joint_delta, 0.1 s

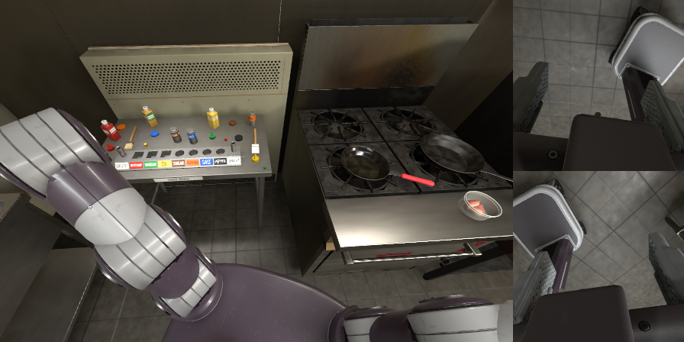R joints 69 8 25 121 0 26 -54, 164 -455 1074, 0 -1 -100, -26 -97 1, 94. L joints 68 8 25 121 0 27 -53, 170 457 1073, 0 -1 -100, 26 -97 1, 94. Torso joints 829. Base. Head 16 50. Camera 14 26 1701, 61 18 -77, 28 -96 0

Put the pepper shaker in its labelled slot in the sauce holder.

R500500500500501500499500 L499500500500499500501500 B501503501
